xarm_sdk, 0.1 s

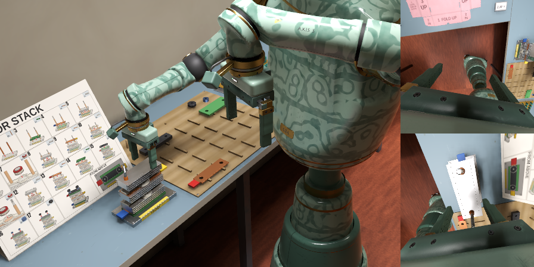R 480 -260 159, 0 0 -100, 35 -94 0, 70. L 427 255 526, 0 0 -100, 0 -100 0, 110. Base. Camera 880 987 1068, -36 -76 -54, -88 47 -8
right.set_servo_cartesian([479.9, -260.1, 159.1, 179.9, -0.1, 20.6])
right.set_gripper_position(538)
left.set_servo_cartesian([427.4, 254.8, 526.4, 179.9, 0.2, 0.1])
left.set_gripper_position(850)
base.move(0.0, 0.0, 0.0)

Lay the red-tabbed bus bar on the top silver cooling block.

right.set_servo_cartesian([415.2, -266.9, 162.3, 180.3, 0.5, 20.6])
right.set_gripper_position(515)
left.set_servo_cartesian([427.0, 254.5, 526.6, 179.9, 0.2, 0.1])
